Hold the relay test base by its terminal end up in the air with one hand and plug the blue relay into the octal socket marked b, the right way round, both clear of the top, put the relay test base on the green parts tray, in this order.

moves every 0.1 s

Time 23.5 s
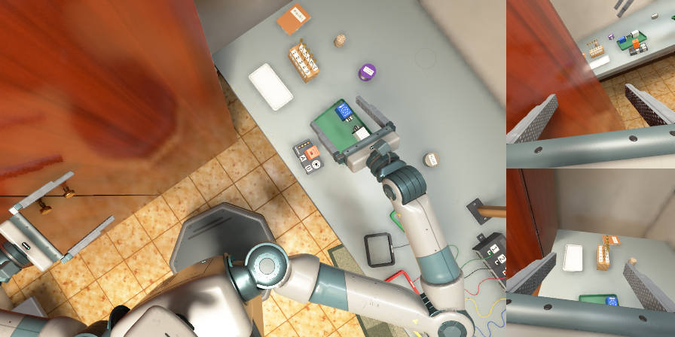C585 R556706307459552575587497550128e613689179 L405685250561546565557532424128e298697176

R500499499 L500499498
R500497499 L500498499
R500493499e500495500 L500494499e499494500
R500487498e500489499 L500488499e500489500
R500481498e500482499 L500481498e500482499
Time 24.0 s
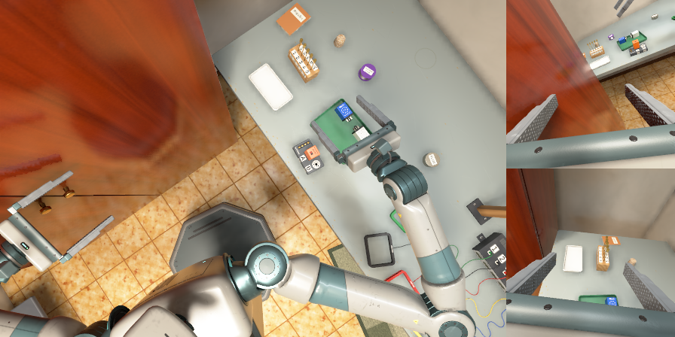C585 R556704308459552575587497550128e613687179 L406684251561546565557532424128e298695176

R500475498e500477500 L500475498e500477500
R500470499e500474501 L500469498e500473502
R500471499e500475501 L500471499e500474503
R500474499e500476501 L500473499e500476501
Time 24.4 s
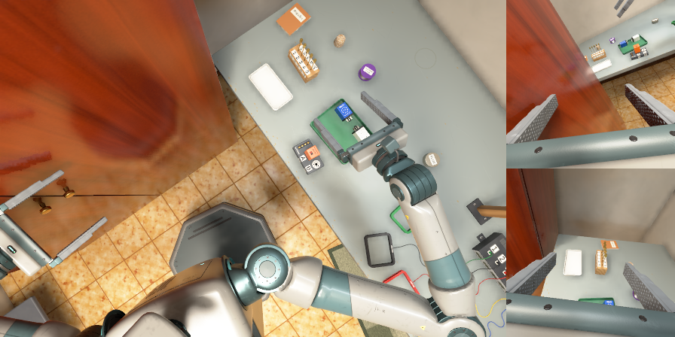C585 R556695307459552575587497550128e613679180 L405675250561546565557532424128e298687177

R500478499e500479500 L500479499e499479500
R500477498e500478500 L500477498e500478500
R500475498e500476500 L500475498e500476500
R500474498e500474500 L500474498e500475500
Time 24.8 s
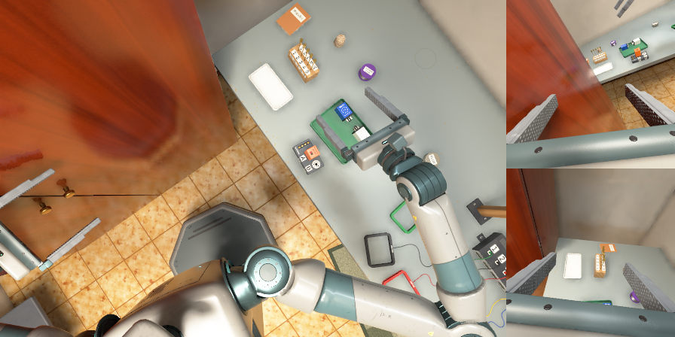C585 R556687307459552575587497550128e613672179 L406667250561546565557532424128e298679177

R500471499e500473500 L500473499e499473500
R500474499e500474500 L500475499e500475499
R500475499e500476500 L500475499e500476500
R500478499e500479500 L500478498e499478500
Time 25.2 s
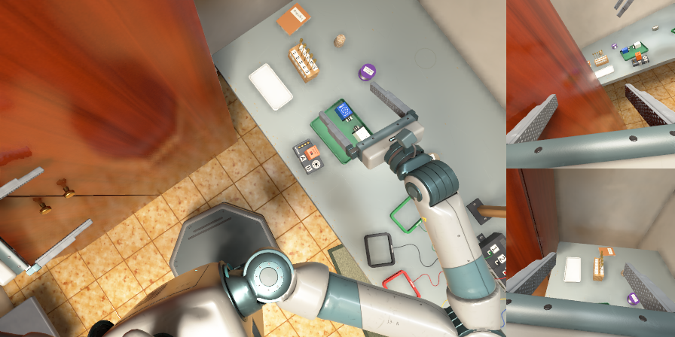C585 R556679307459552575587497550128e613663180 L406659251561546565557532424128e298670177

R500475498e500477500 L500476498e500477500
R500475498e500476500 L500476498e500477499
R500476498e500476500 L500476498e500477500
R500474499e500475500 L499474498e500475500
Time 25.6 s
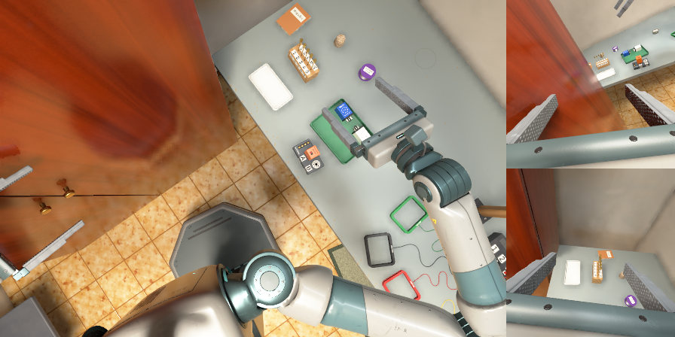C585 R557671307459552575587497550128e613655179 L406651250561546565557532424128e298662176

R500475499e500476500 L500475499e499476500
R500475499e500476500 L500476499e500476500
R500476498e500477500 L500476498e500477500
R500474498e500475500 L500474498e500475500
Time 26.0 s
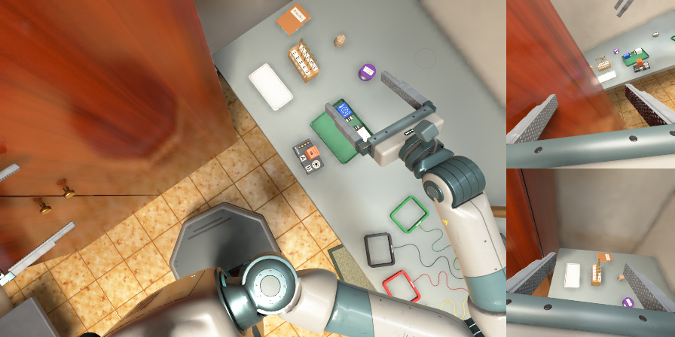C585 R557663308459552575587497550128e613647180 L406643251561546565557532424128e298654177

R500473498e500474500 L500473498e500474500
R500475499e500474500 L500476499e499475499
R500480499e500477499 L500481499e499479497
R499487499e500483500 L500487499e499486498
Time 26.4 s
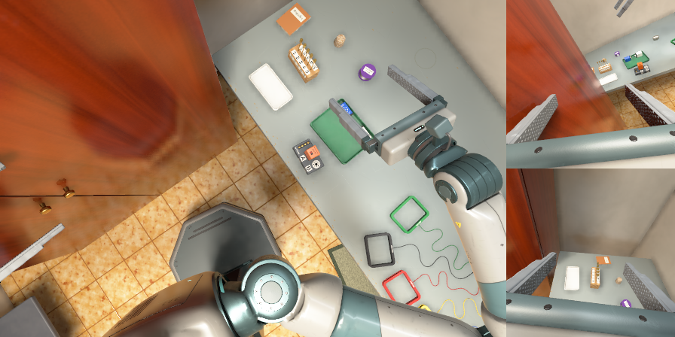C585 R557655308459552575587497550128e613638179 L406635251561546565557532424128e298646176

L500493498
hold
R500498498
hold
hold
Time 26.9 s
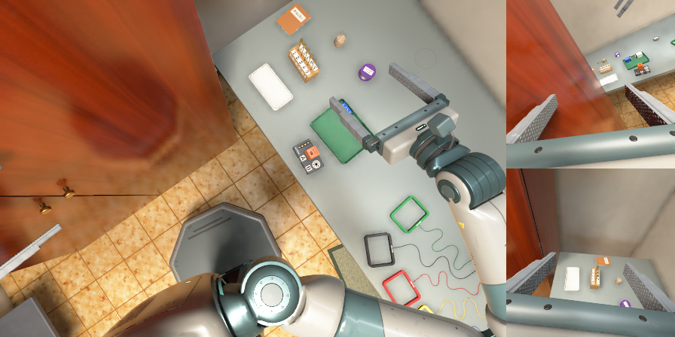C585 R556653307459552575587497550128e613636179 L406633250561546565557532424128e298644176

R501501499500500500460 L498499494499501499460
R502504499500500500460 L496500488497501498460
R503510500499500499460 L492503478494503495460
R505516500498499499460 L489506468490505493465
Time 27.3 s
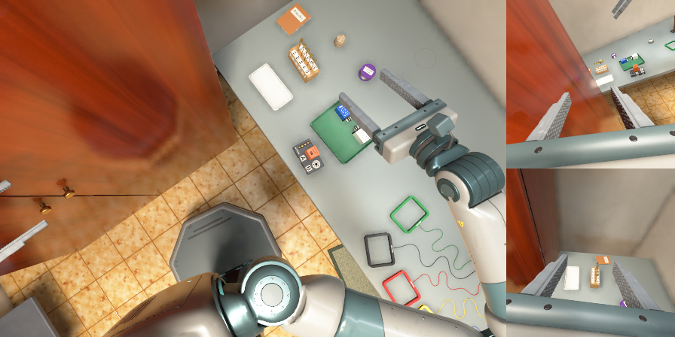C585 R557656308459553574587497550071e613637179 L404634246563546562556527422061e297645172

R507524501497499498467 L485509458487507491500
R509531502496499498500 L483509451485508489500
R511537504496499497500 L483510447485509489500
R513542504495499497500 L483511445485509488500
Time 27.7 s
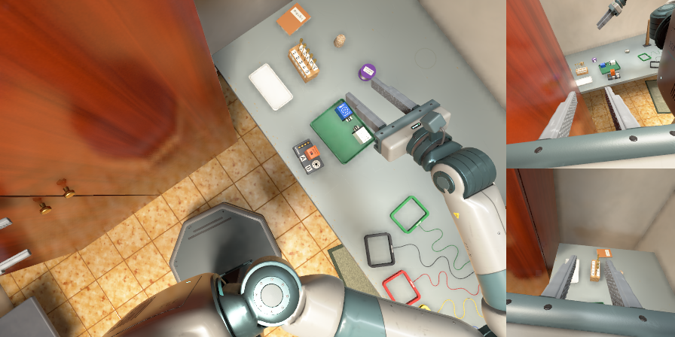C585 R560667309459557571586497551053e614638180 L398637231574547548551507414053e296651153

R513544504495499497500 L482512445486510489500
R514545504495499497500e503507508 L482513446486510489500
R514544504495499497500e503506510 L483514450488510490500
R514545504495499497500e503507512 L485515454490510491500
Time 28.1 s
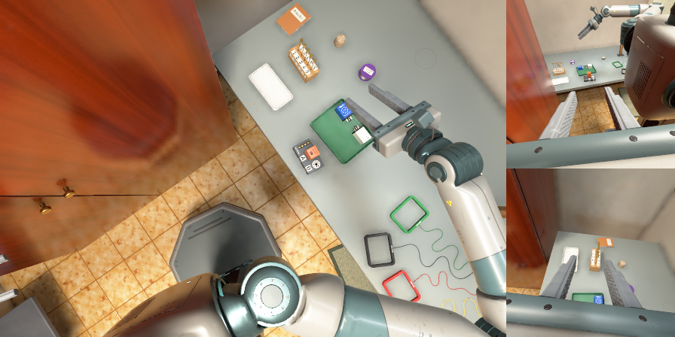C585 R565682311460562568585498553053e615641183 L392642213584543533542488410053e299651127

R514545504494499496500e503503514 L486516458492510493500
R514545505494499496500e503503515 L487518461493510493500e522462448
R514545505494500496500e503502517 L487522462495510494500
R514544505495500497500 L487527462497511494500e521466465
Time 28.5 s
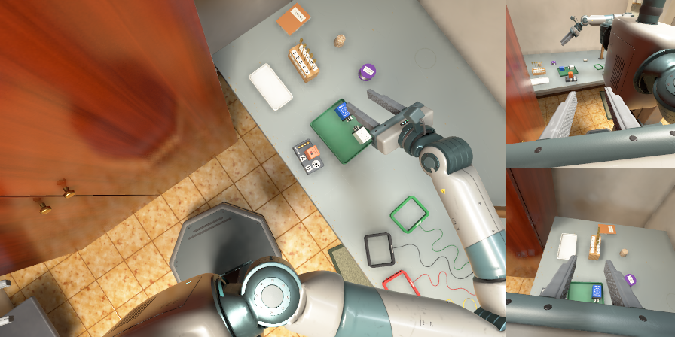C585 R569697313461568563584498554053e616642188 L388649200591537520530478407053e307638107

R513545504495499497500 L489535463500512495500
R514544504495499497500 L491542465503513495500
R513545505494499497500e504506519 L495551472508513497500
R514545505494499497500e504507521 L499557479513513499500e497507503
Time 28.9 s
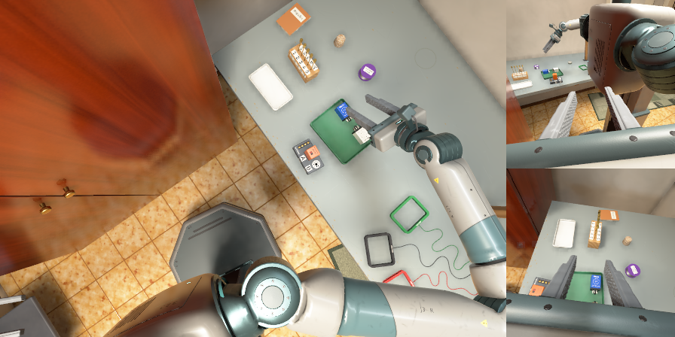C585 R574713315463572558583499555053e617644194 L385663189595531509515482403053e312632100

R514545506495499496500e503508522 L504560487517513501500e491517511
R514545505495499496500e503507522 L509561494520512502500
R513544505495499496500e502506524 L512557501522510503500
R513543504495499497500e502506525 L515554506523509503500
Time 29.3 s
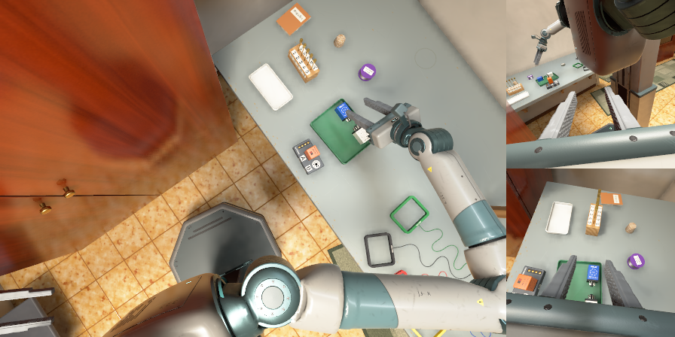C585 R578728317465577553582499557053e618647202 L388684188595531504502505400053e308638105

R513542504495499497500 L517551510523508504500
R513538504495500497500 L518547512522507504500
R511532503496500497500 L517542513521506504500
R508526502497500498500e499506516 L516535512519505504500
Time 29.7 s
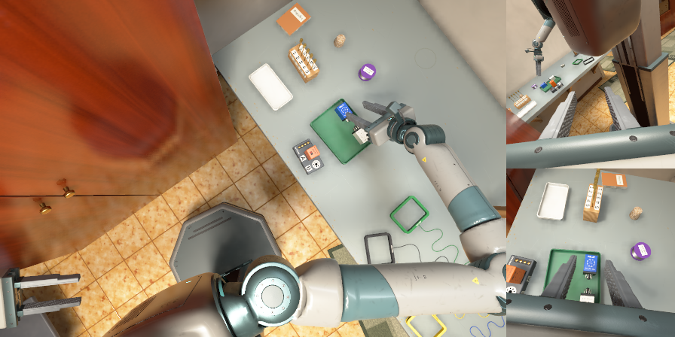C585 R582741318467581549582500557053e618649210 L394699192594533504493530405053e304650113

R506518501498500499500 L512526510514504503500
R504511500 L508517506510502502500
R503505499499500499500 L504509503
L502503500
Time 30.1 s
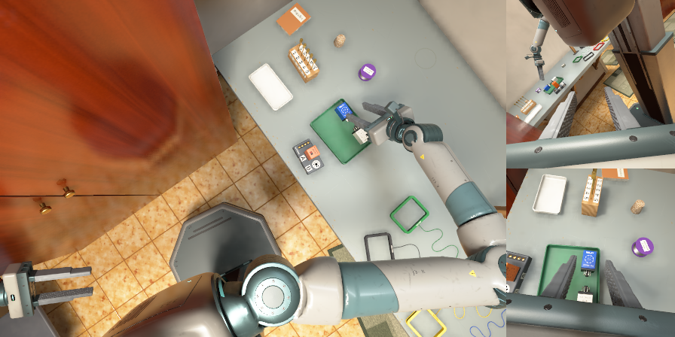C585 R584745319467582547582500557053e618650213 L397705195594534505490541409053e303656117

hold
R499499499
hold
hold
R500499499
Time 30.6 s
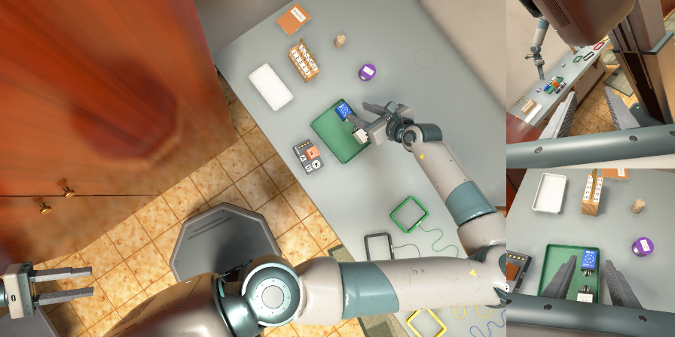C585 R584745319467582547582500557053e618650213 L397705195594535505490541409053e303656117

hold
R500498498 L499499498
hold
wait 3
R500502500
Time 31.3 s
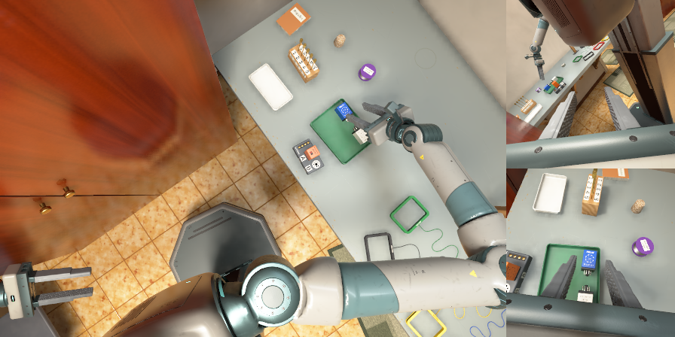C585 R584745318467582547582500557053e618650213 L397705194594535505490541409053e303655116

R499507501
R497516503
R495525505
R494532507e498511520
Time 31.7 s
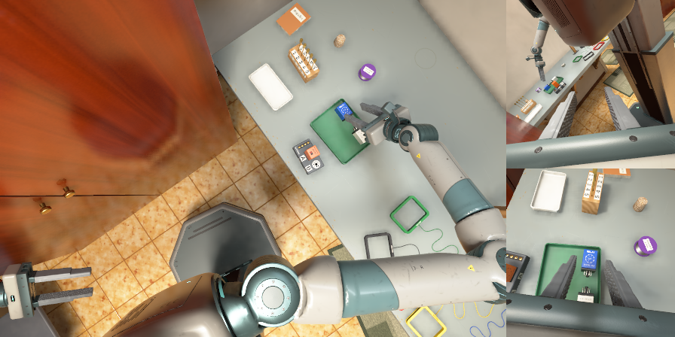C585 R583750320467582547582500557053e617651216 L397705194594535505490541409053e303655116

R495535507
R495531506
R496526505500500500500
R497518503
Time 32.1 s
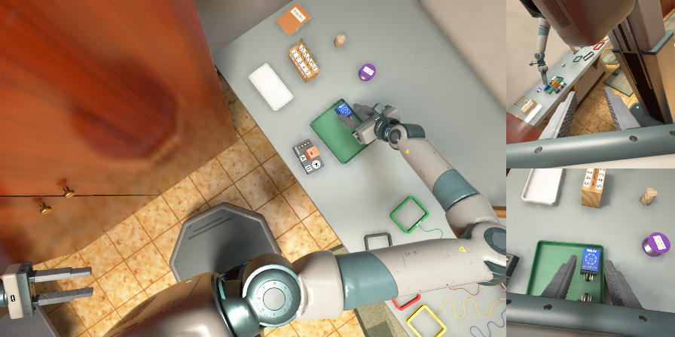C585 R581761322467582547582500557053e616655223 L397705195594535505490541409053e303655116

R499511502
R499505500
R500502499
hold
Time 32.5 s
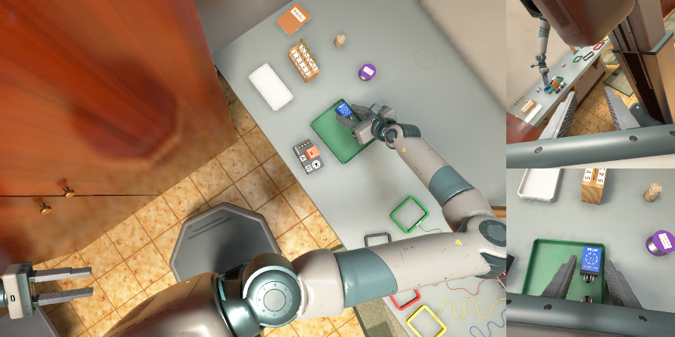C585 R580764323467582547582500558053e616656226 L397705195594535505490541409053e303655116

hold
hold
R500498499500500500460
R500498499500500500460
R500499499500500500460
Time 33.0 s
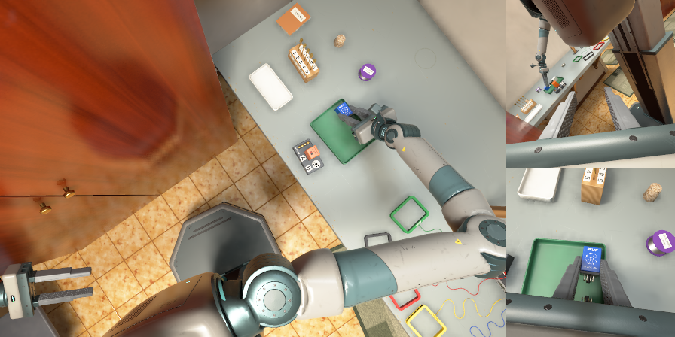C585 R580764323467582547582500557034e616656226 L397705195594535505490541409053e303655116

R500499499500500500490
R500499499500500500490
R500499499500500500490
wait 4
R500495499 L502503500502501501500
R500490499 L505507502504502501500
R500480499 L509514506508503501500
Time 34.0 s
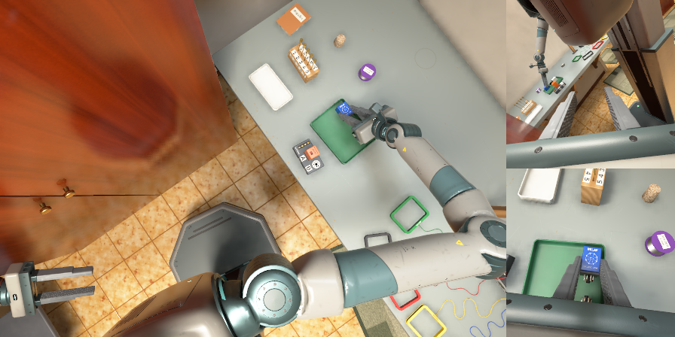C585 R581763323467582547582500557034e616655226 L398707195593535505488543410053e303657117

R499472498 L513520509512503502500
R497464497500499500500e503489482 L516525513517504502500
R495460495499498500500e503489480 L519528515520505503500
R488462491498495500500e502491484 L521530518521505503500
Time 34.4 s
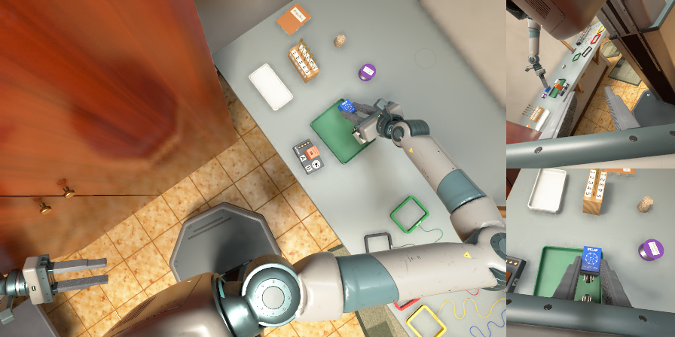C585 R580751322467583546581500558034e617652221 L404715200593536507483559421053e302665123

R481468486496492499500e501492490 L523530519522505504500
R471476479494487498500 L523529519522505504500
R463483474492484498500 L524527520522506504500
R457489468491482497500 L524525520522506504500
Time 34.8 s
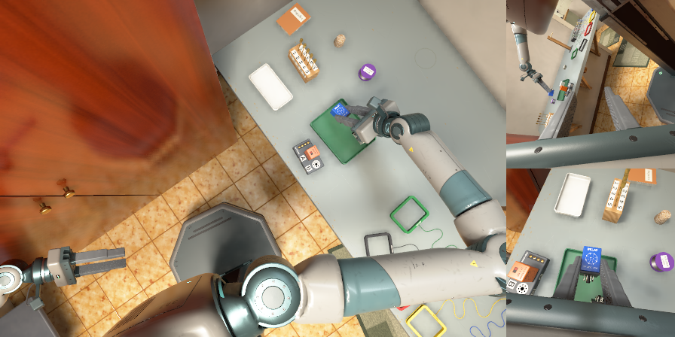C585 R570744315463586535572503570034e617648219 L412725207592538510475576440053e303677131

R453492466490480497500e499495512 L525523520522506504500
R451494464490479497500 L525522520522506504500e507533525
R451494464489479497500 L526520519521506504500e508532526
R451493463489479497500 L526518520521506504500e510531526
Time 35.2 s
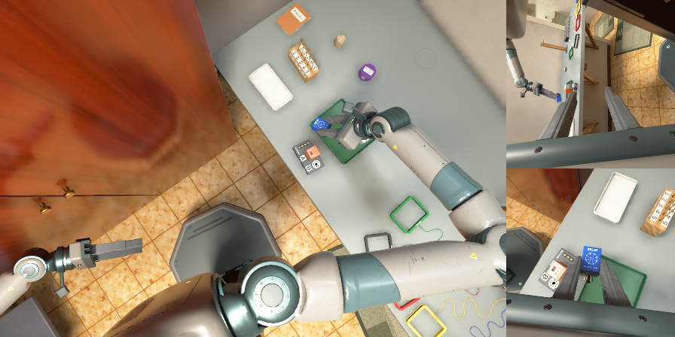C585 R554742303461591515554509584034e617647223 L420733214591539513468587463053e305690140

R452494463489479497500 L527517520521506504500e512531526
R452493463489479497500 L527516519522507504500e514531526
R453493464489479497500 L528515519522507504500e514529527
R453493464489479497500 L529513519521507504500
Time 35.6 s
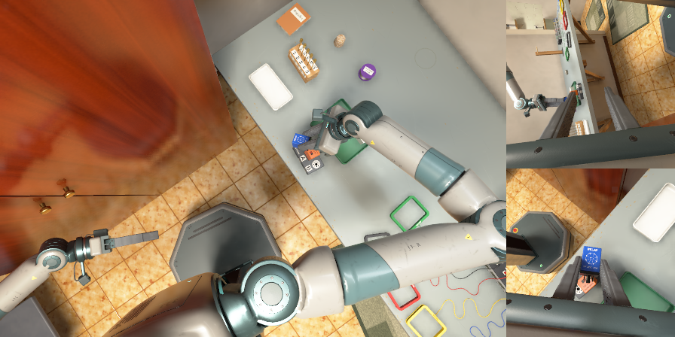C585 R538740291464593494533519593034e615646234 L430738221591539515462592489053e310700149

R453493464490479497500 L529511519521507504500
R453493464490479497500 L530508518521507505500
R454493463489479497500 L531506518521508505500
R454492463489479497500 L532503518521508505500
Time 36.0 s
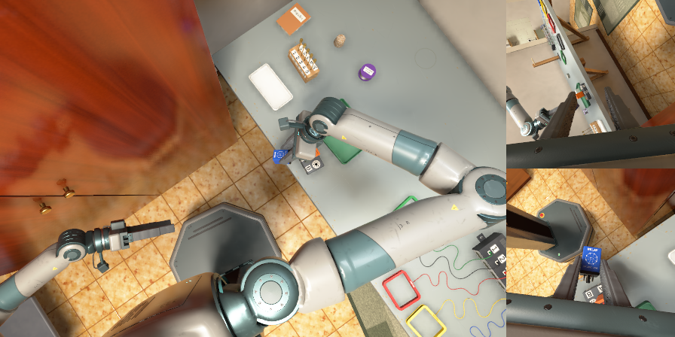C585 R522738280471592475510529595034e609648249 L440741228590540516458589515053e316710159

R455492464489479497500 L533501518520508505500
R455492465489479497500 L534497516520509506500
R455492465489479497500 L535493515520509506500
R455492464489480497500e451512564 L536487514520509507500
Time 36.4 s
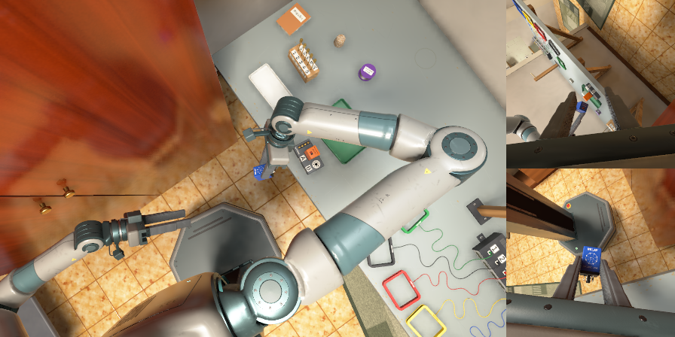C585 R507736268483589458489541590034e598652269 L452740234589542517455580540053e323717170

R455491465490480496500e444510565 L537482514519509507500
R456491465490480496500 L536476511516509507500
R456491466490479497500 L532474507513508507500
R456491466489479497500 L524476504509506505500
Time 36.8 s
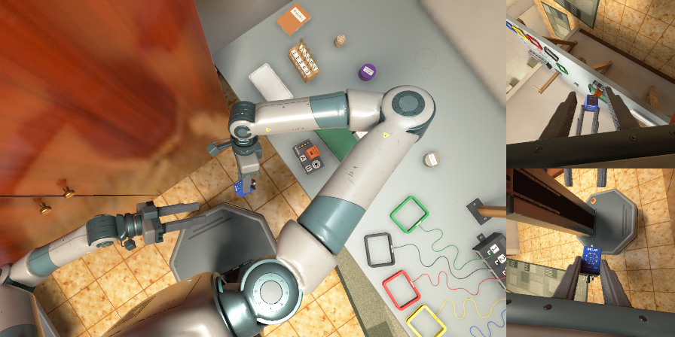C585 R492733257499584445470552580034e578656290 L464733238587547516454567558053e332721186

R457491466489480497500 L516482501506504504500
R460491469490482497500e424511542 L508489499
R465492473492484498500
R474494480494488499500 L500498498501500500500
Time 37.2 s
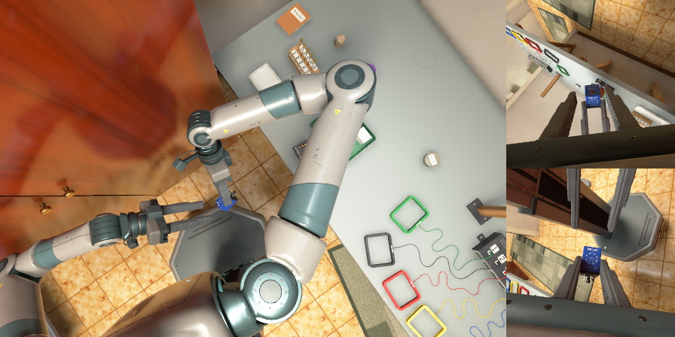C585 R479731247515577438456562566034e552660306 L467730239586548515454564561053e336722193

R483496486496492499500
R491498491
hold
R499499498
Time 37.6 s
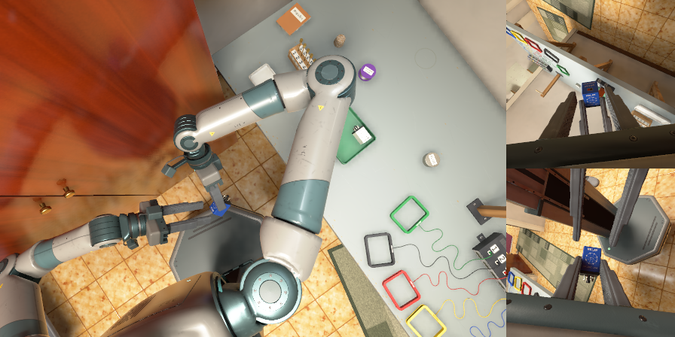C585 R476730244519575437453564562034e543661309 L467730238586548515454564562053e336722193

hold
hold
L502500499
L505502500
L510504501
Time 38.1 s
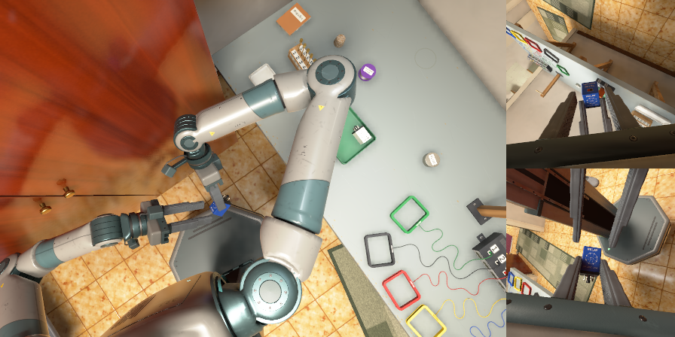C585 R476730244519575437454564562034e543661309 L468730239586548515454564562053e336722193

L514507502
L519509502
L521510502
L520509502
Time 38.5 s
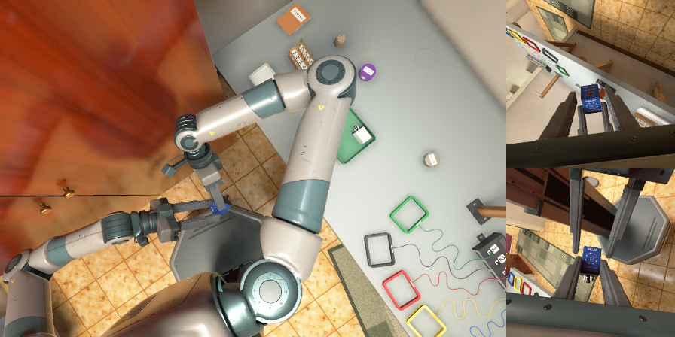C585 R476730244519575437454564562034e543661309 L474733240586548515454564562053e342726195

L515507501
L509504501500499499500
hold
hold
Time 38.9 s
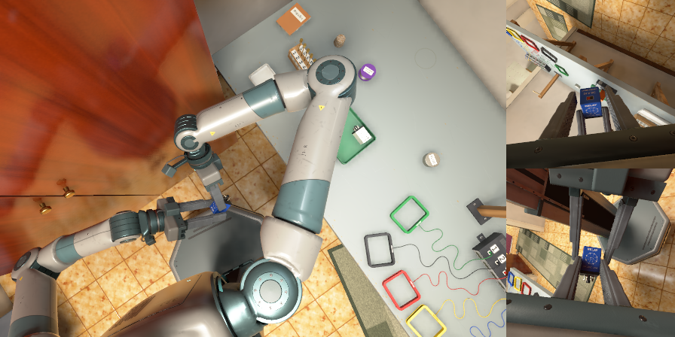C585 R476730244518575437453563562034e543661309 L477735240587547516454564561053e346728196

L499499499500500500500
L499499499500500500460
L500499499500500500460
L500499498500500500460
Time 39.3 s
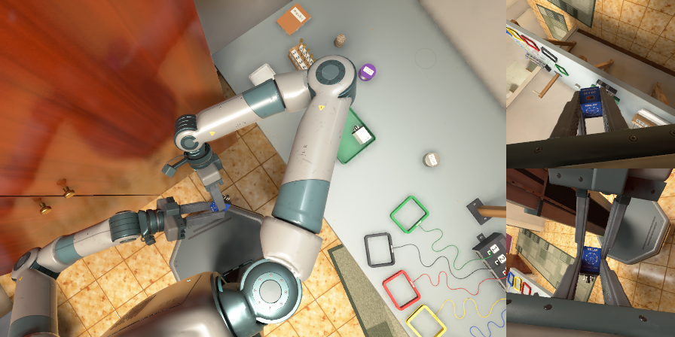C585 R476730244518575437453563562034e543661309 L477735240587547516454564561034e345728196

L500499499500500500490
L500499498500500500490
L500499499500500500490
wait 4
R500499499500499500519
hold
hold
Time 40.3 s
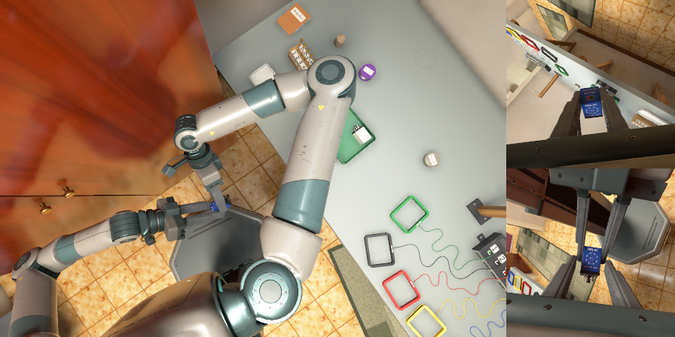C585 R476730244519575437453564561053e543661309 L477735240587547516454564561034e346728196

hold
R499498500
R498495502 L499499498
R499490507 L497498498
R500484513 L493496497
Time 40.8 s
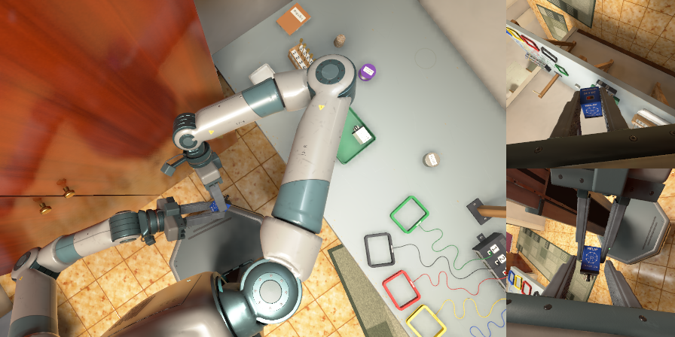C585 R476729246519575437453564561053e543661309 L477735240587547516454564561034e345728196

R508483518499498502500 L490493498499499500500
R520486520499494503500 L487490498497498499500
R536494520499491505535 L488489501493496498500
R549503518499488507500e546496480 L491490504489493497500
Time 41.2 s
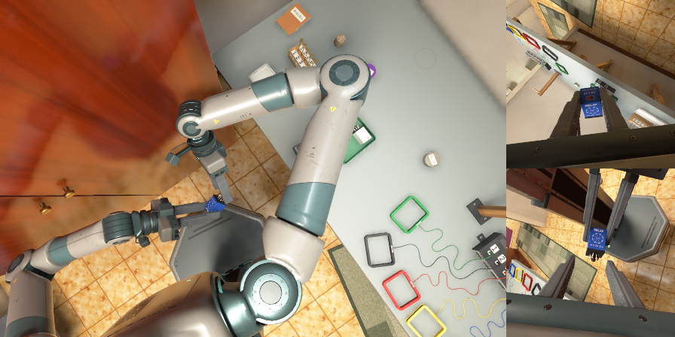C585 R481724252520575437448563558074e550658307 L473732240587547516453567558034e342727195

R557509517498486509500e551496475 L496491507485490496500
R558511516498485509500 L500492509482488495500
R555512517498484509500 L502492510481487494500
R550511518498484509500 L501492511481487494500
